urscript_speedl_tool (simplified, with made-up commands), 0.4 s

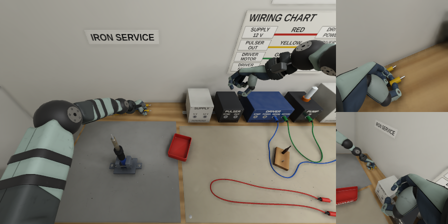R 232 313 407, -39 90 -19, -43 0 90, 12, tips 14 22 91, 14 57 92, 5 37 62, -9 34 55. L -121 573 570, 49 87 8, 13 2 -99, 1, tips 15 -28 90, 16 -47 91, 5 -36 58, -8 -34 52. Base. Head 0 45. Camera 569, 0 71 70, 100 0 0

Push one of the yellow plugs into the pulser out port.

right: speedl(in_tool([0.000, 0.000, 0.000, 0.00, 0.00, 0.00]), a=5)
right: rq_move(219)
right: set_thumb([0.000, 0.000, 0.000])
right: set_index([0.000, 0.000, 0.000])
right: set_middle([0.000, 0.000, 0.000])
right: set_ring([0.000, 0.000, 0.000])
left: speedl(in_tool([0.009, 0.000, -0.019, 0.00, 0.00, 0.00]), a=5)
left: rq_move(255)
left: set_thumb([0.002, -0.009, -0.005])
left: set_index([0.002, 0.009, -0.005])
left: set_middle([0.001, 0.000, -0.008])
left: set_ring([0.000, -0.001, -0.006])
set_base([0.000, 0.000, 0.000])
set_head([0.00, 0.00])
